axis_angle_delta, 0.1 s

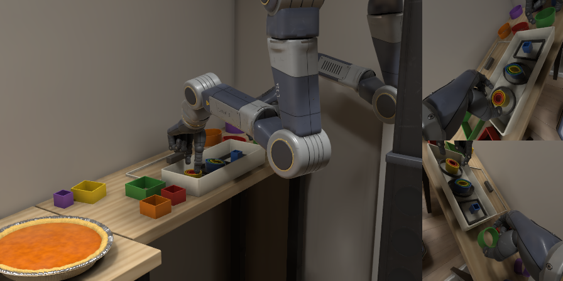R 400 -222 56, 0 0 -100, 84 54 0, 30, tips 15 16 124, 15 77 125, 6 44 69, -10 41 61, -21 40 55. L 420 67 58, 1 0 -100, -84 54 -1, 31, tips 14 -15 124, 15 -79 126, 6 -44 72, -9 -40 62, -21 -40 56. Base. Camera -519 1290 611, 56 -77 -31, -81 -58 -1

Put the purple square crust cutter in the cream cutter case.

right position: 0.1 0.9 2.7; rotation: -0.07 0.94 0.33 0.1; gripper: 1.5; thumb: 0.1 1.2 -0.2; index: 0.1 -1.2 -0.2; middle: 0.0 0.0 -0.2; ring: 0.0 0.0 -0.2; little: 0.0 0.0 -0.1
left position: 0.8 1.3 1.5; rotation: -0.10 0.03 0.99 2.3; gripper: 3.1; thumb: 0.0 0.0 0.0; index: 0.0 0.0 0.0; middle: 0.0 0.0 0.1; ring: 0.0 0.0 0.2; little: 0.1 0.1 0.2
base: 0.0 0.0 0.0
